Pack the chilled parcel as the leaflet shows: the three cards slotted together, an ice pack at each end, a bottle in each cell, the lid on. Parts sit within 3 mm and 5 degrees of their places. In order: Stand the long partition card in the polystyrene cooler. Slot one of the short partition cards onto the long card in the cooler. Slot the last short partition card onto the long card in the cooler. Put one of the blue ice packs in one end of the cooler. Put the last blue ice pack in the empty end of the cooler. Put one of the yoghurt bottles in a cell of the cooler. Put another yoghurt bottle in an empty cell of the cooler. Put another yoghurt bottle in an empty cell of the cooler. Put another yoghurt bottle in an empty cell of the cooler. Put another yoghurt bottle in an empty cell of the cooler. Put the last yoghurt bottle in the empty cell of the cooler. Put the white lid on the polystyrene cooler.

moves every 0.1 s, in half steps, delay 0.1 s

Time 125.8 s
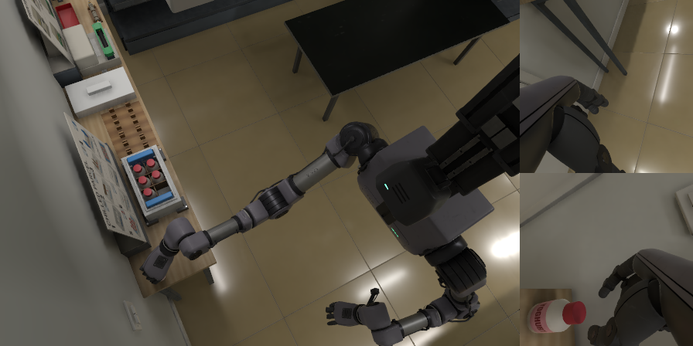C568 R437844298454589505473491404023t515520624i523572626m505544574r489540566l473538559e537808349 L609873266531594490592467479096t515512623i526395624m505394625r484394622l460398603e694829272

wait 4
R500500502
hold
hold
hold
R500522500500498500500t500498500i500502500
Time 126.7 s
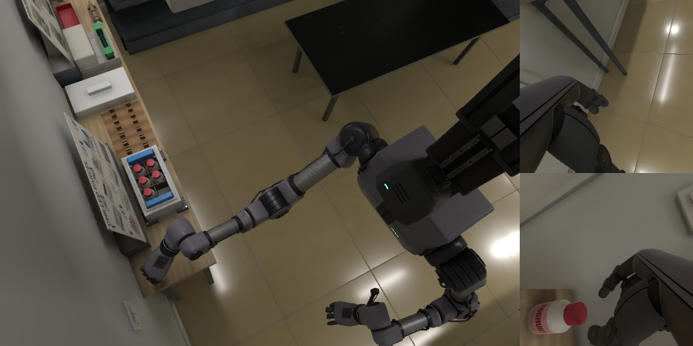C568 R437844298454589505473491404023t515520624i523572626m505544574r489540566l473538559e538808349 L609873266531594490592467479096t515512623i526395624m505394625r484394622l460398603e694829272

R498542498
R500546498
R500538498500500500500
R500526500
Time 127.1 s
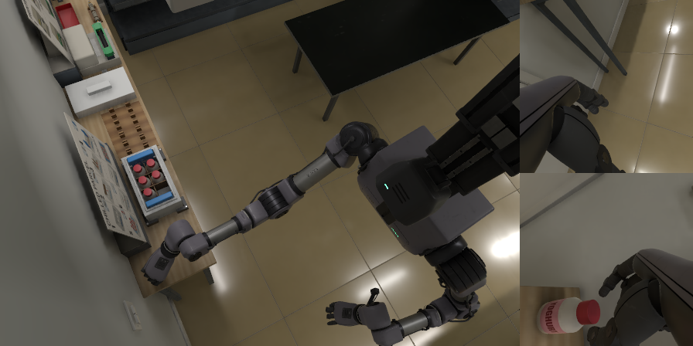C568 R437851298454589504473491404025t515519624i523574626m505544574r489540566l473538559e537808349 L609873266531594490592467479096t515512623i526395624m505394625r484394622l460398603e694829272

hold
hold
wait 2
Rt500502500i500497500
Rt500506500i500494500
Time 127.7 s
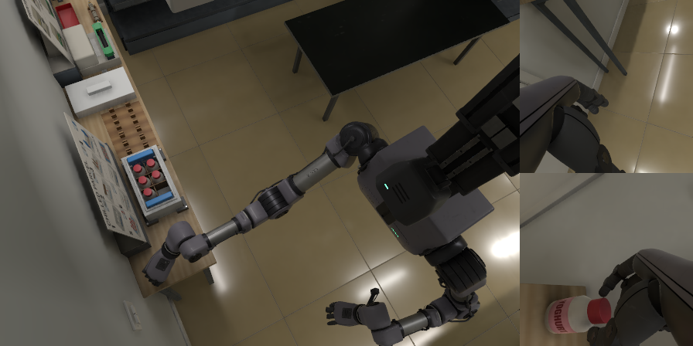C568 R437855298454589504473491404025t515518624i523574626m505544574r489540566l473538559e537808349 L609873266531594490592467479096t515512623i526395624m505394625r484394622l460398603e694829272

hold
Rt500505500i500494500
Rt500504500i500494500
Rt500504500i500494500
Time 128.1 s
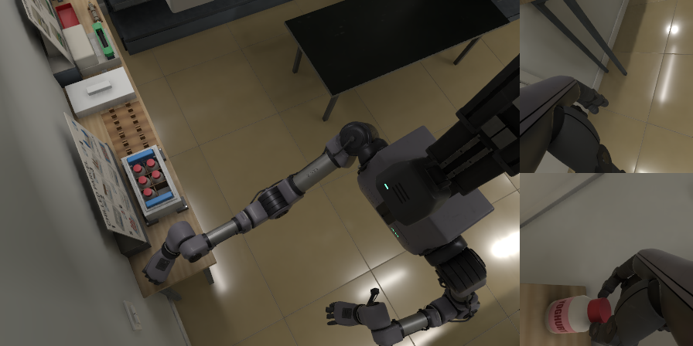C568 R437855298454589504473491404016t515524624i522567626m505544574r489540566l473538559e537808349 L609873266531594490592467479096t515512623i526395624m505394625r484394622l460398603e694829272

Rt500502499i500497499
Rt500506498i499493497m500500499r500500499l500500499
Rt501511497i499489496m500500497r500500497l500500497
Rt501512498i499489497
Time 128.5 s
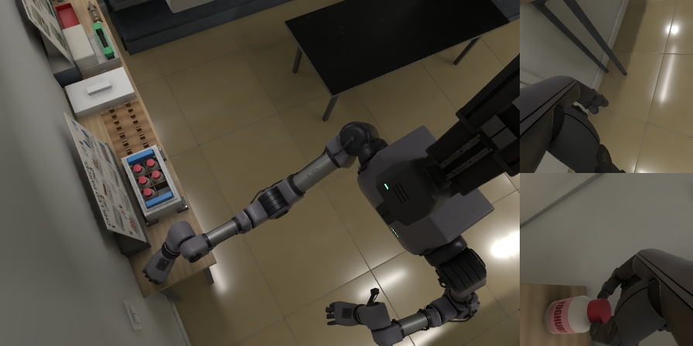C568 R437855298454589504473491404015t515525624i522565625m505544573r489540565l473538559e537808349 L609873266531594490592467479096t515512623i526395624m505394625r484394622l460398603e694829272

R500496500t502512498m500500497r500500497l500500498
R502480508m500500497r500500497l500500498
R502462520m500500497l500500498
R504446538500502500500m500500497r500500497l500500498
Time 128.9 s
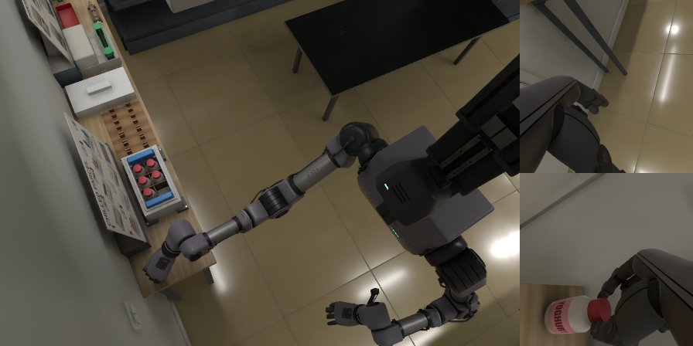C568 R437852299454589504473491404013t515526624i522565626m505544569r489540561l473538555e538809350 L609873266531594490592467479096t515512623i526395624m505394625r484394622l460398603e694829272

R507434554500504500500
R508426566500506500500m500500497r500501497l500501498
R507428568500506498500
R505430572500506498500m500500497r500501498l500501498
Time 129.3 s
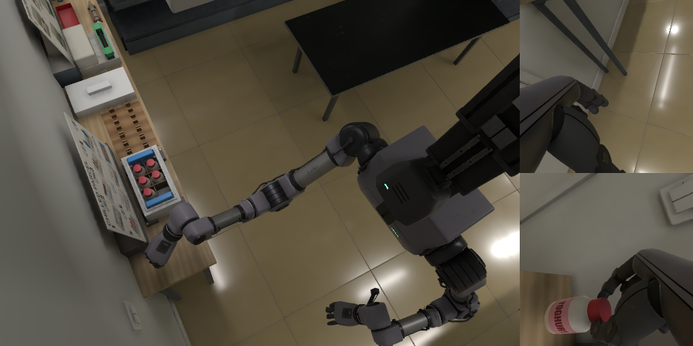C568 R439837311454588506470490405013t515526624i522565626m505544566r488541558l473538553e539814357 L609873266531594490592467479096t515512623i526395624m505394625r484394622l460398603e694829272

R503434581502506500500
R502446587502506500500
R499456592500506498500m500501499r500502499l500501499
R494466597500508498500
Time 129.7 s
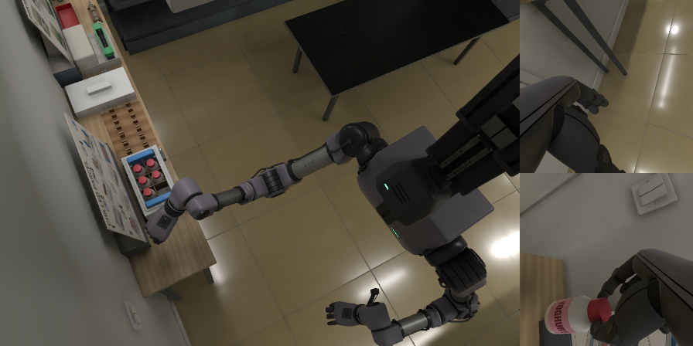C568 R440824329454589508466491406013t515526624i522565626m505544563r488542556l473539552e537816370 L609873266531594490592467479096t515512623i526395624m505394625r484394622l460398603e694829272

R491476602500508500500
R491488600500508500500
R491494600500508498500
R489498601500508500500
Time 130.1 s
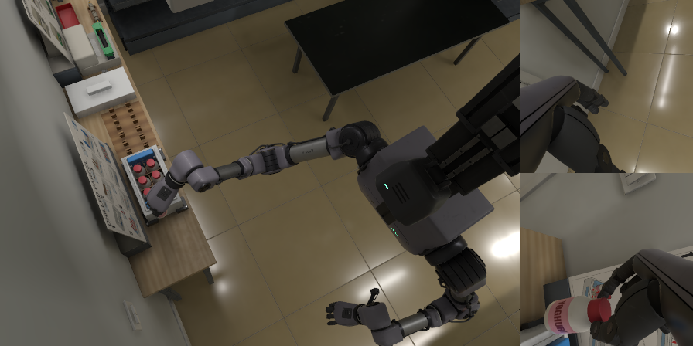C568 R438820354455589511460491409014t515526624i522565626m505545563r488543555l472540551e535814396 L609873266531594490592467479096t515512623i526395624m505394625r484394622l460398603e694829272

R487500601500508500500
R489512590500508500500
R491526572500506500500
R496536540
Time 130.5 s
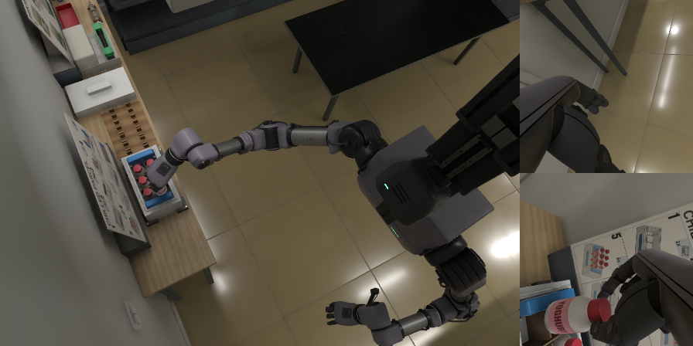C568 R436823373456589513455491411014t515526624i522565626m505545563r488543555l472540551e537809415 L609873266531594490592467479096t515512623i526395624m505394625r484394622l460398603e694829272

R499536515
R500524500
hold
hold
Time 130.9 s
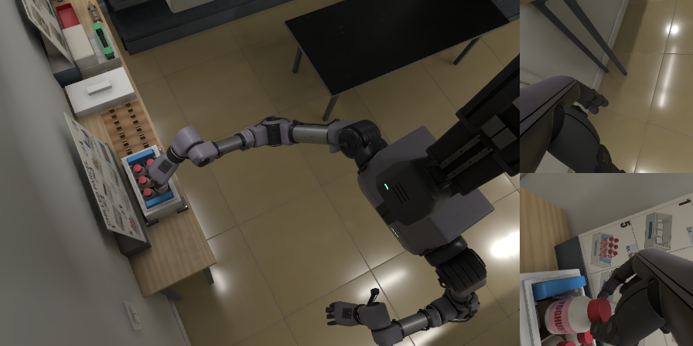C568 R436828375456589513454491411014t515526624i522565626m505545563r488543555l472540551e539810417 L609873266531594490592467479096t515512623i526395624m505394625r484394622l460398603e694829272

hold
hold
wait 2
R500498498
hold
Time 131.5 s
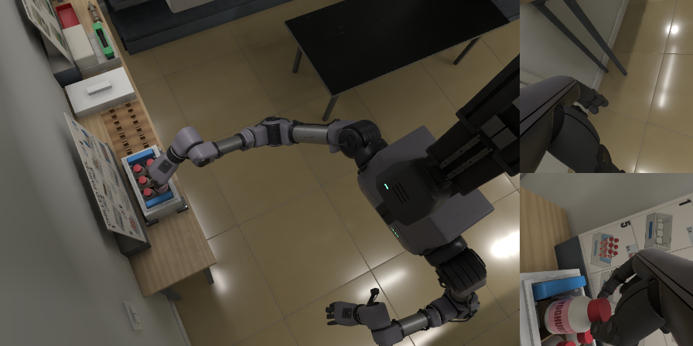C568 R436828375456589513454491411014t515526624i522565626m505545563r488543555l472540551e539810417 L609873266531594490592467479096t515512623i526395624m505394625r484394622l460398603e694829272

hold
hold
R500512502498502500500
R501526504
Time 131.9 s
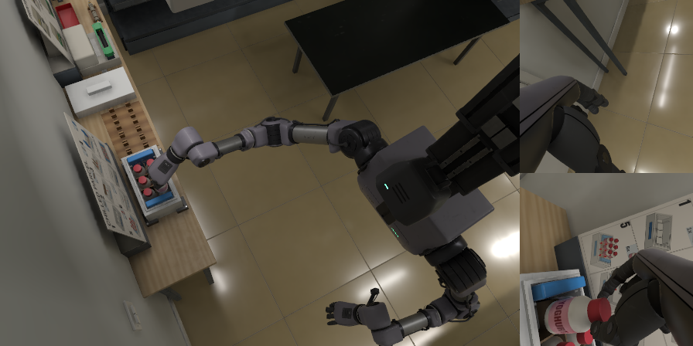C568 R436828375456589513454490412014t515526624i522565626m505545563r488543555l472540551e539810416 L609873266531594490592467479096t515512623i526395624m505394625r484394622l460398603e694829272

R501532504498500500500
R500530502
R500538500
R500544500
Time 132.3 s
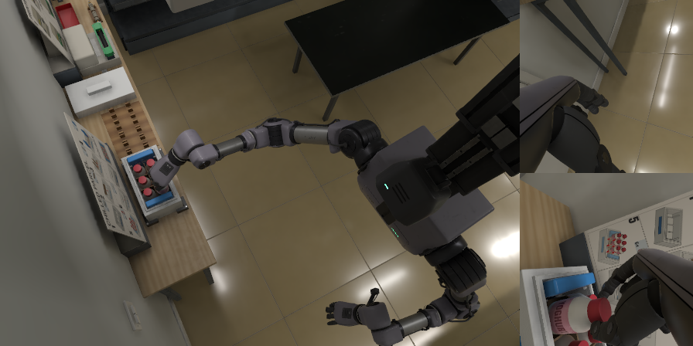C568 R436836376456589512454489412014t515526624i522565626m505545563r488543555l472540551e541813416 L609873266531594490592467479096t515512623i526395624m505394625r484394622l460398603e694829272

R500546500t503511497l500501500
R500542500
R500534500
R500522500
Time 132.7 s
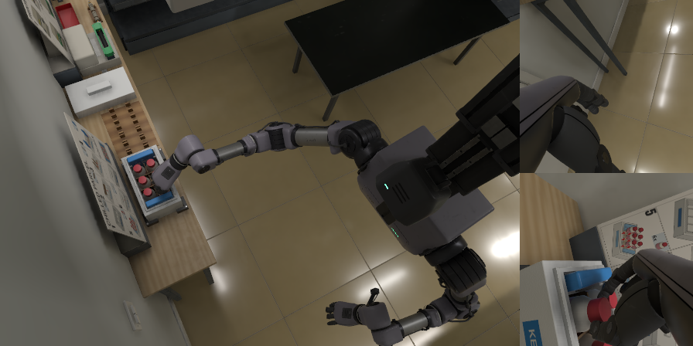C568 R436845376456589512454489412014t516526624i522565626m505545563r488543555l472541551e543815414 L609873266531594490592467479096t515512623i526395624m505394625r484394622l460398603e694829272

R500512500
hold
hold
Rt501508498i499491497
Rt501503499i500497499
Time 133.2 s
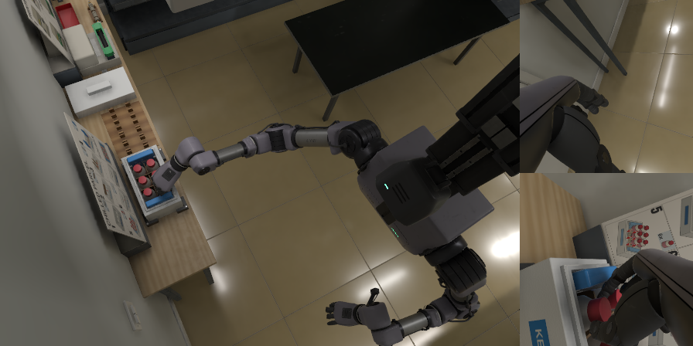C568 R436847375456589512454489412014t516526624i522565626m505545563r488543555l472541551e544816413 L609873266531594490592467479096t515512623i526395624m505394625r484394622l460398603e694829272

Rt500499500i500501500
hold
Rt500499500i500501500
Ri500501500
Rt500497500i500503500
Rt500495500i500506500m500499503r500499503l500499502
Rm500499507r500497506l501498505
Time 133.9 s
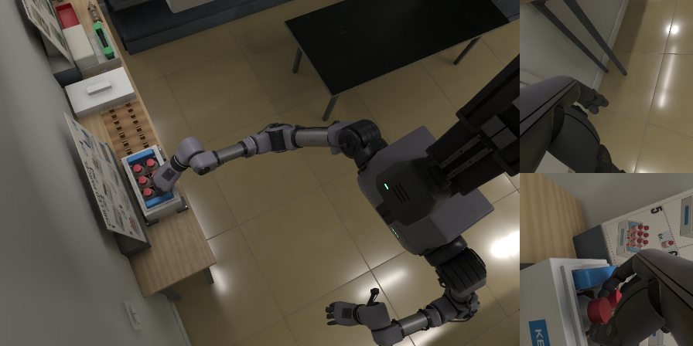C568 R436847375456589512454489412021t515522624i523570626m505544564r488543556l472540551e544816413 L609873266531594490592467479096t515512623i526395624m505394625r484394622l460398603e694829272

Rt500498501i500503500m500498507r500497506l501497505
Rt500500501m500500506r500498506l500498505
Rt500501500m500500505r500500505l500499504
R500494500r500500503
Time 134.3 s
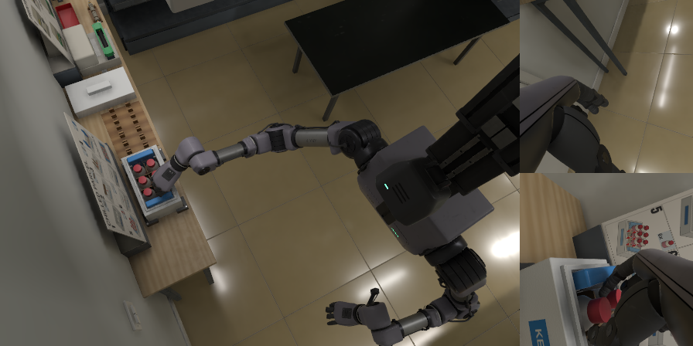C568 R436847375456589512454489412023t515520625i523573626m505543571r489540563l473537557e544816413 L609873266531594490592467479096t515512623i526395624m505394625r484394622l460398603e694829272

R498476500500502500500
R497460505498508498500r500500501
R493462514494524491500
R489474523491540486500
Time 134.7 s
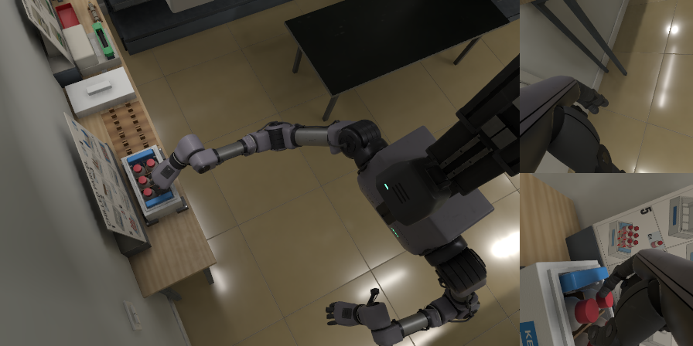C568 R435840377459590514446489416023t515520624i523573626m505543574r489540566l473537559e542814414 L609873266531594490592467479096t515512623i526395624m505394625r484394622l460398603e694829272

R486484528488550482500
R484490530488552482500
R484494532486552485500
R484494532483554487500
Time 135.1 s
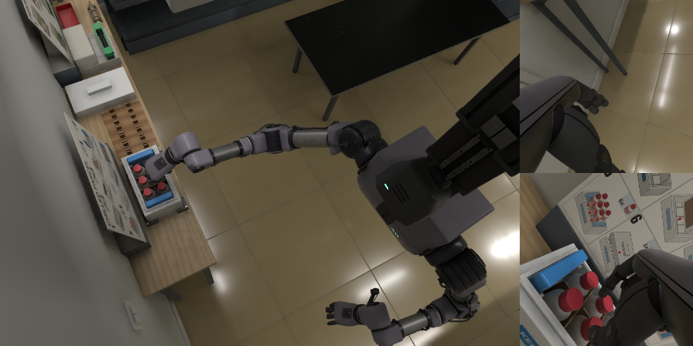C568 R433838383476595517421490440023t515520624i523573626m505543574r489540566l473537559e539813411 L609873266531594490592467479096t515512623i526395624m505394625r484394622l460398603e694829272

R486494532481554490500
R486494532481552490500
R487494534482552492500
R485494536480554494500
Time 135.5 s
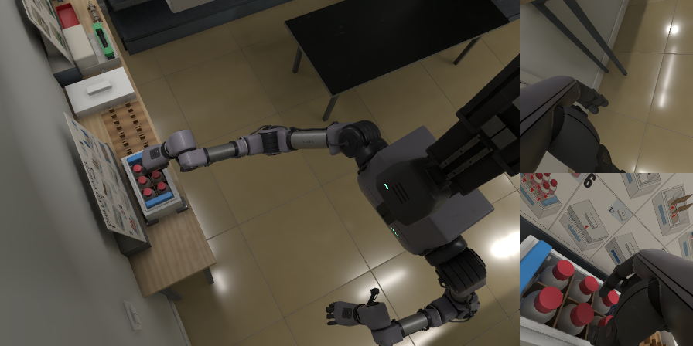C568 R430837390490599510403492478023t515520624i523573626m505543574r489540566l473537559e536811408 L609873266531594490592467479096t515512623i526395624m505394625r484394622l460398603e694829272

R487496535479554496500
R487498535477554499500
R489498533480552500500
R491500533480550502500
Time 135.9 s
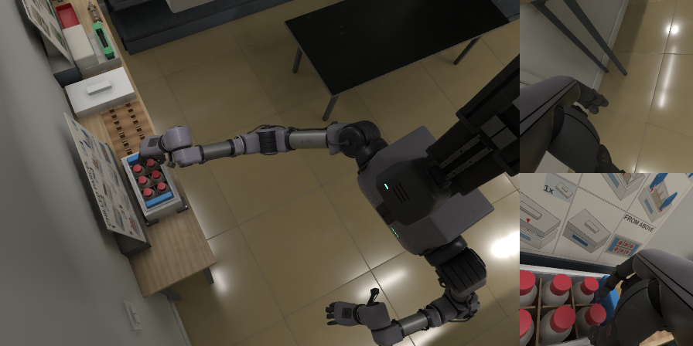C568 R427836398493600495403494524023t515520624i523573626m505543574r489540566l473537559e533809407 L609873266531594490592467479096t515512623i526395624m505394625r484394622l460398603e694829272

R490500531481546506500
R492500530483544506500
R494500528485544507500
R491500526484544510500
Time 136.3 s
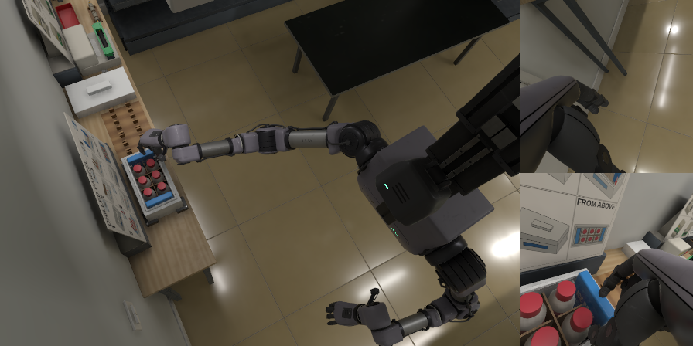C568 R426836403486598485415496553023t515520624i523573626m505543574r489540566l473537559e533808408 L609873266531594490592467479096t515512623i526395624m505394625r484394622l460398603e694829272

R493502526484544510500
R494502528486544511500
R493500526486544513500
R493502524488540513500
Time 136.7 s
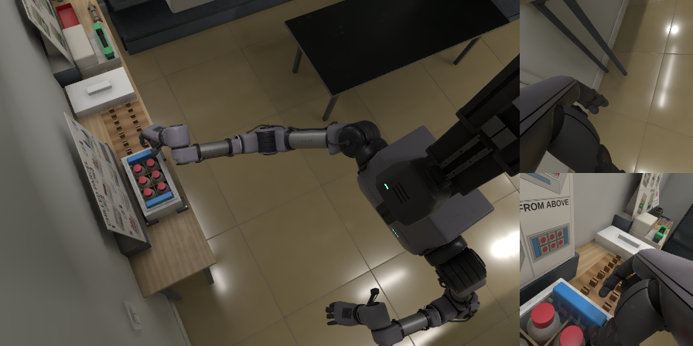C568 R424836409472594481438498578023t515520624i523573626m505543574r489540566l473537559e533809407 L609873266531594490592467479096t515512623i526395624m505394625r484394622l460398603e694829272

R494502520492534510500
R497500513495524507500
R499500506497512505500
hold
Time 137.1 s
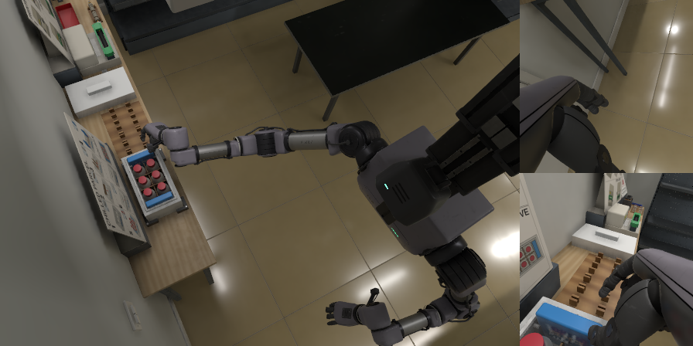C568 R422836413462591483457499590023t515520624i523573626m505543574r489540566l473537559e532809405 L609873266531594490592467479096t515512623i526395624m505394625r484394622l460398603e694829272

hold
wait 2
Rt500497501i500505501m500500505
Rt500487502i501515502m500505523
Rt500476500i502524500m500528543
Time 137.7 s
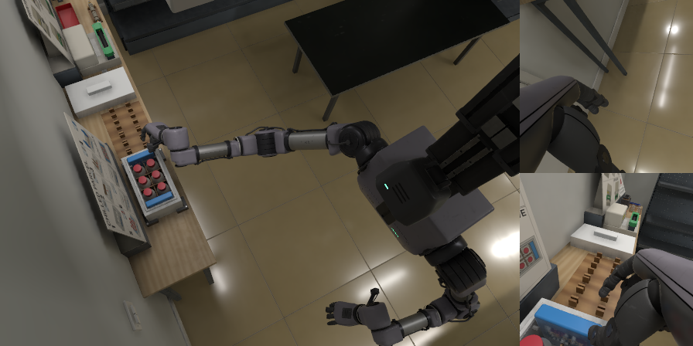C568 R422836413461591483457499590026t515518625i523576627m505543578r489540566l473537559e533809405 L609873266531594490592467479096t515512623i526395624m505394625r484394622l460398603e694829272

Rt500473498i502523498m500552542
Rt500480497i502517497m500554525
Rt500490498m500533506
Rm500516500
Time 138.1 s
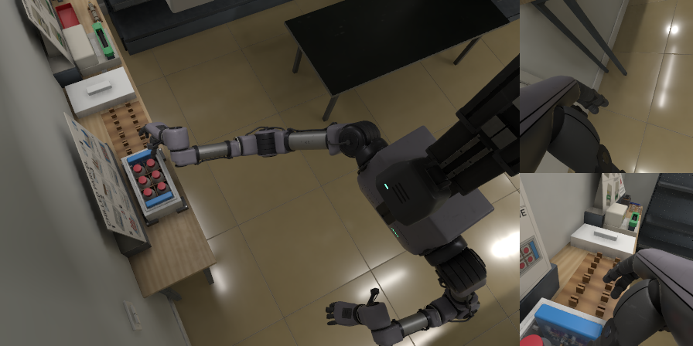C568 R422836413461591483457499590091t515491624i526602625m505590625r489540566l473537559e533809405 L609873266531594490592467479096t515512623i526395624m505394625r484394622l460398603e694829272

hold
B500499500
B500495500
B501486500
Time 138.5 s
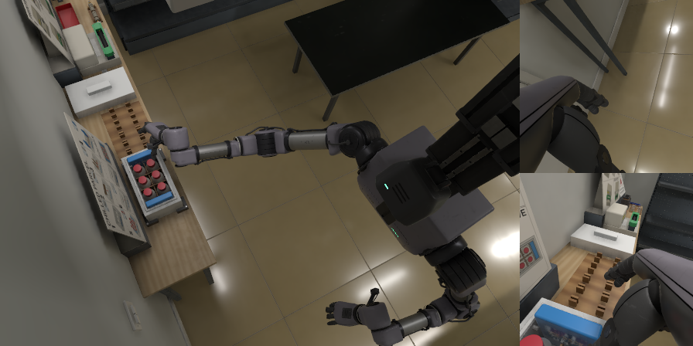C568 R422836413461591483457499590096t515488623i526605624m505606625r489540566l473537559e533809405 L609873266531594490592467479096t515512623i526395624m505394625r484394622l460398603e694829272

B503476501
R495496505 B504467501
B504458501
B505451501
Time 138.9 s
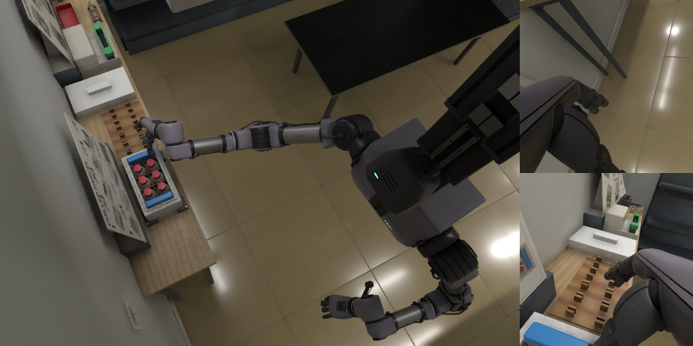C568 R416836420461591483457499590096t515488623i526605624m505606625r489540566l473537559e527809412 L604873273531594490592467480096t515512623i526395624m505394625r484394622l460398603e689829280

B506444502
B506439502
B506436502
B507433501
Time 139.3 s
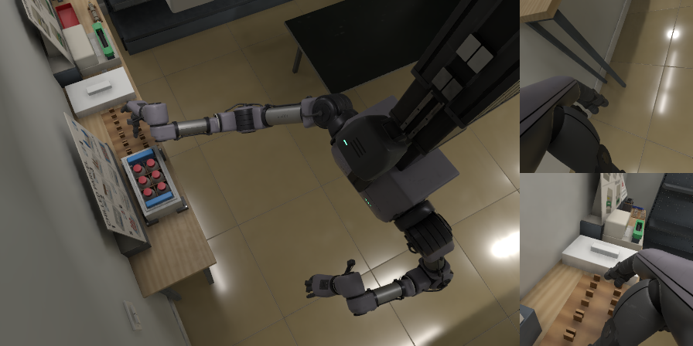C568 R401836438461591483457499590096t515488623i526605624m505606625r489540566l473537559e512809431 L589873292531594491592467480096t515512623i526395624m505394625r484394622l460398603e674829299

B507432502
B507433502
B507434502
B507437501
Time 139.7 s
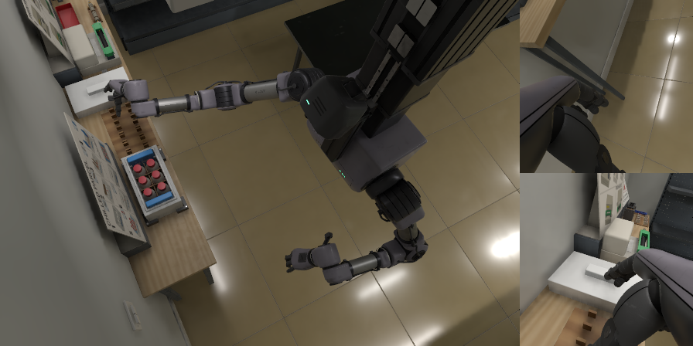C568 R382836460461591482456499590096t515488623i526605624m505606625r489540566l473537559e493809453 L571873315531594491592467481096t515512623i526395624m505394625r484394622l460398603e656829322

B506444501
B505451501
B504458501
B503464501
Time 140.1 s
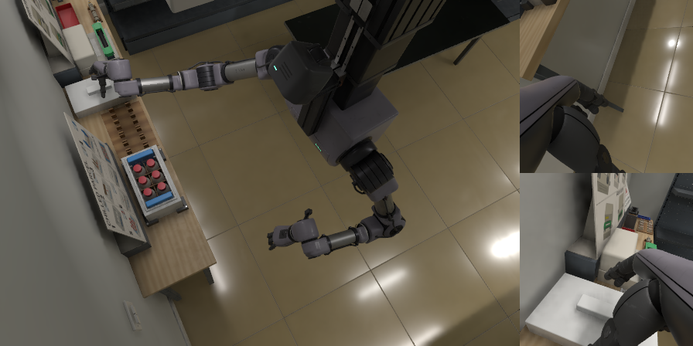C568 R366836480462591482456499590096t515488623i526605624m505606625r489540566l473537559e477809473 L555873335532594491593467481096t515512623i526395624m505394625r484394622l460398603e640829343

B503474501
B502483501
hold
hold
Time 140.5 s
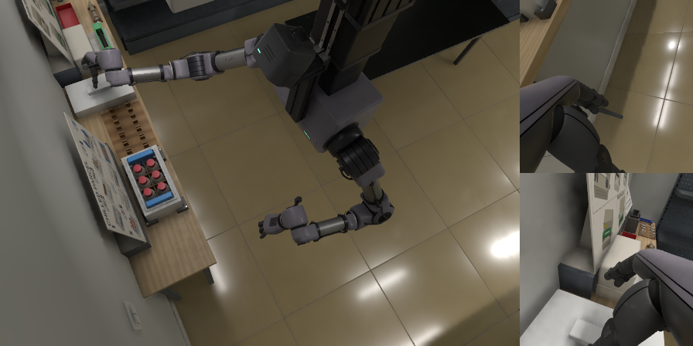C568 R357836489462591482455499590096t515488623i526605624m505606625r489540566l473537559e468809483 L547873345532594491593467481096t515512623i526395624m505394625r484394622l460398603e633829353

hold
hold
hold
hold
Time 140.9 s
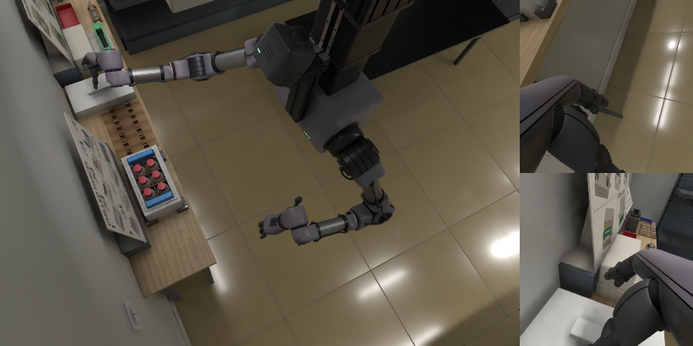C568 R358836489462591482455499590096t515488623i526605624m505606625r489540566l473537559e469809482 L548873345532594491593467481096t515512623i526395624m505394625r484394622l460398603e633829353

hold
R501514504t500503501i500497501m500496500
R502530510t500506501i499494501m500493500
R502544510t500509501i499491501m500490500
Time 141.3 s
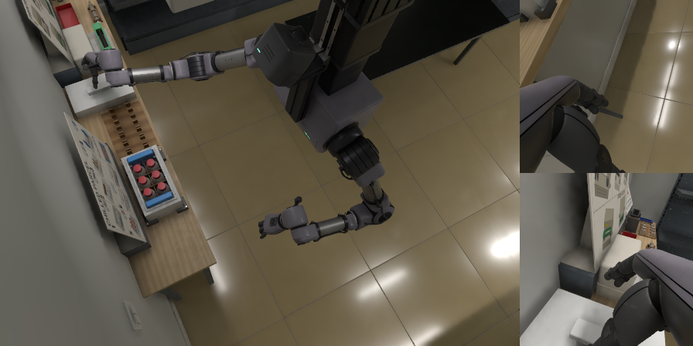C568 R358837489462591482455499590096t515488623i526605625m505605625r489540566l473537559e469809482 L548873345532594491593467481096t515512623i526395624m505394625r484394622l460398603e633829353

R501550506t500510500i499490500m500490500
R500542502500502502500t500510500i499490499m500489500
R500532502t500511500i499490499m500489500
R500518500t500511500i499491500m500489500
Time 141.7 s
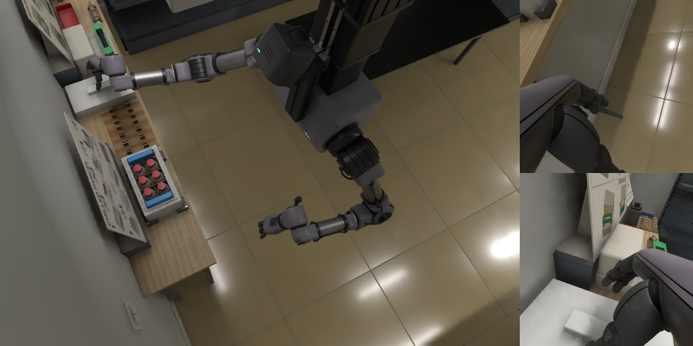C568 R358847490461591482456499590076t515501624i525591625m505592625r489540566l473537559e470811482 L548873345532594491593467481096t515512623i526395624m505394625r484394622l460398603e633829353

R500506500t500511500m500490500
Rt500505500i499494500m500495500
Rt500504500i500495500m500497500
Rt500501500i500499500
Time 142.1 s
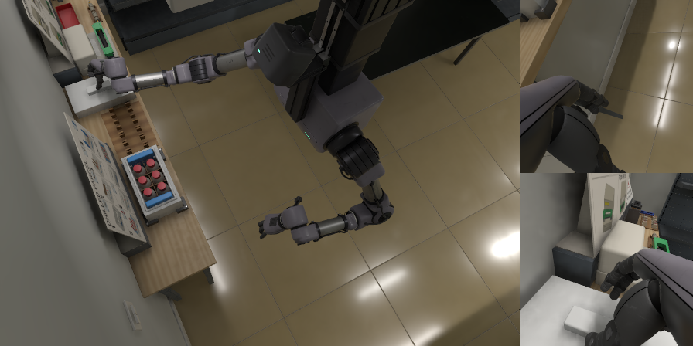C568 R358849491461590483456498590052t515513624i524581625m505580625r489540566l473537559e471811481 L548873345532594491593467481096t515512623i526395624m505394625r484394622l460398603e633829353

R500502500t500506500i500498500m500496500r500500498l500500499
R500512500t500501500i500499500m500499500r500499500l500500501
R500526500t500503500i500497500m500499500r500499500l500501500
R500536500t500499500i500499500m500501500r500500501l500500501
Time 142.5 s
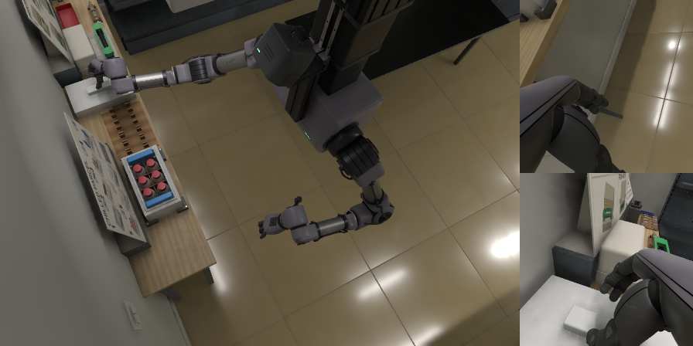C568 R358850491461590483456498590046t515517624i523579625m505577625r489540565l473537559e471812481 L548873345532594491593467481096t515512623i526395624m505394625r484394622l460398603e633829353

R500538498500500498500
R500536498i500501500
R500528500
R500516500
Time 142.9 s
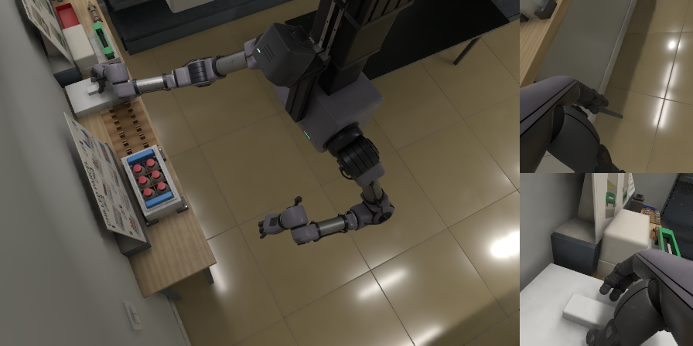C568 R358858490462591482456499590047t515516624i523578625m505578625r489540566l473537560e470812478 L548873345532594491593467481096t515512623i526395624m505394625r484394622l460398603e633829353

R500504500
hold
Rm500501501
hold
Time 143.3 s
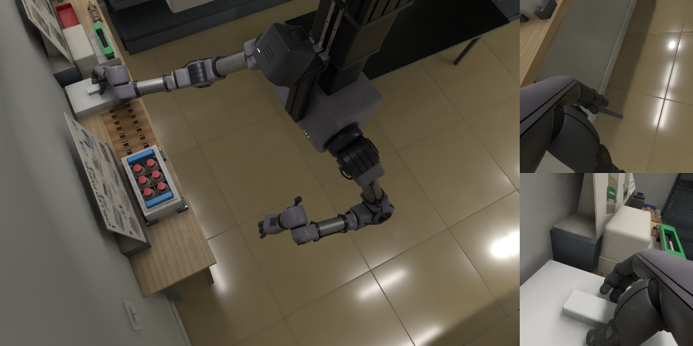C568 R358860490462591483456499590047t515516624i523578625m505578625r489540566l473537560e470812477 L548873345532594491593467481096t515512623i526395624m505394625r484394622l460398603e633829353

hold
Rt500503500i500497500m500497500
Rt500505500i500495500m500495500
Rm500495500
Rt500504500i500495500m500495500
Rt500504500i500495500m500495500
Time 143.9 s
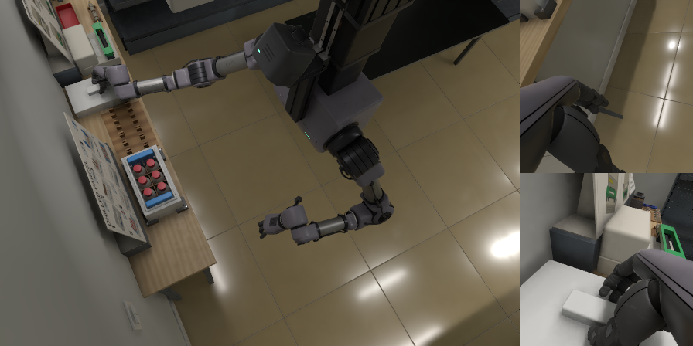C568 R358860491462591483456499590038t515520624i523574625m505573625r489540566l473537560e470812477 L548873345532594491593467481096t515512623i526395624m505394625r484394622l460398603e633829353

Rt500504500i500495500m500495500
Rt500504500i500495500m500495500
Rt500504500i500495500m500495500
Rt500501500i500499500m500499500
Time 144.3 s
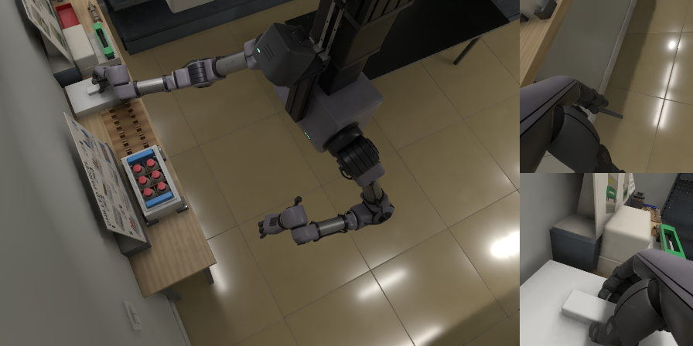C568 R358860491462591483456499590029t515523625i522567626m505568626r489540566l473537560e470812477 L548873345532594491593467481096t515512623i526395624m505394625r484394622l460398603e633829353

Rt501511498i500496499m500496499r500500499l500500499
Rt502522494i499491497m500491496r500500497l500500497
Rt503529490i499487496m500487495
R500492500r500500497l500500497
R502472500t503529490i499486496m500486495r500500497l500500498
R509450496500496500500t502521494i499489497m500489496r500500497l500500498
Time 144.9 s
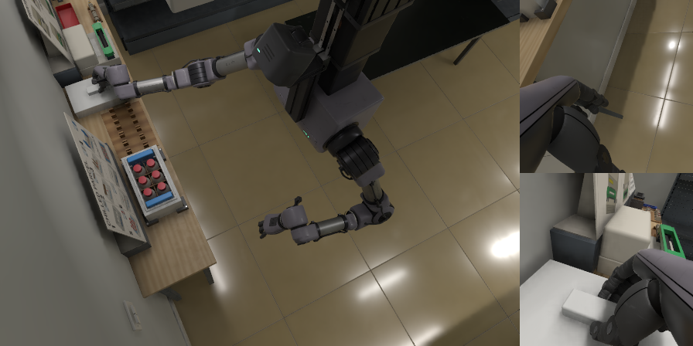C568 R359859490462591483456499590026t515526624i522567625m505567625r489540563l473537556e470812478 L548873345532594491593467481096t515512623i526395624m505394625r484394622l460398603e633829353

R525434484500488500500t502519494m500490496r500500497l500500498
R547432469500480500500t502521494m500489496r500501497l500501498
R564442457500474500500t502524493i499487497m500488496l500501498
R575448449500470500500t503527491i499486496m500487495r500501498l500501498
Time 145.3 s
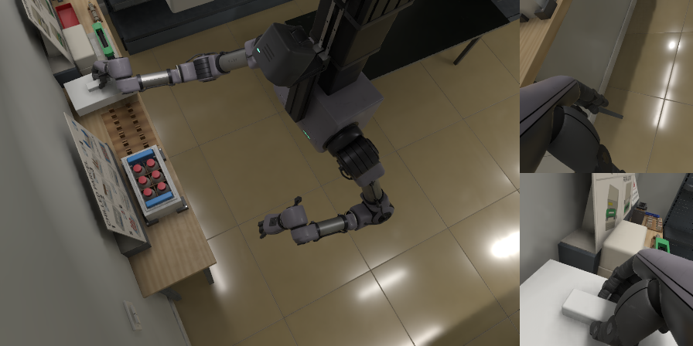C568 R364846487463591480449498586027t515525624i522567625m505567625r489540559l473538554e476814487 L548873345532594491593467481096t515512623i526395624m505394625r484394622l460398603e633829353

R578448446500468498500t503528491i499485496m500486495r500501498l500501498
R578448446498468498500t503528490
R578448444498468498500r500501499l500501499
R579452440500466498500
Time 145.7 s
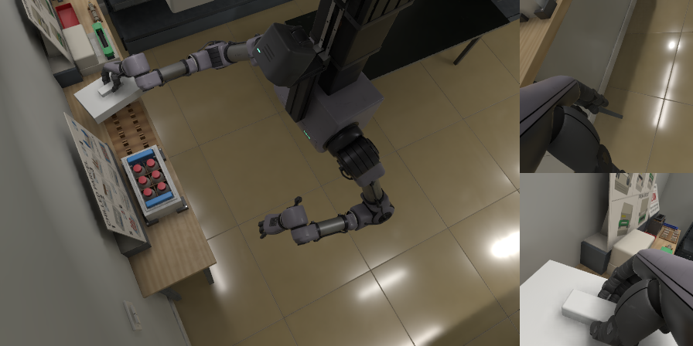C568 R381835475468591473432497573026t515525624i522566626m505567625r488542557l473539552e486814504 L548873345532594491593467481096t515512623i526395624m505394625r484394622l460398603e633829353

R576460435500464498500
R573466431498464498500
R568472426498462498500
R565478421500460498500
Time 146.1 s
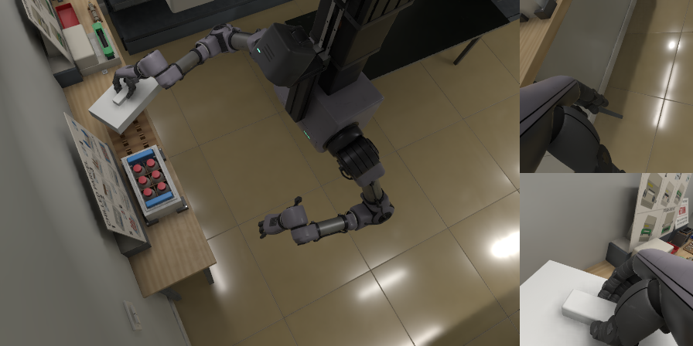C568 R398826461476591466416497553026t515526624i522567626m505567625r488542556l472540551e491806517 L548873345532594491593467481096t515512623i526395624m505394625r484394622l460398603e633829353

R560488416500462498500
R554494411498462498500
R546498408498462498500t503525492i499487496m500487495r500501499l500501500
R537500408500462500500t502520495i499489497m500490497
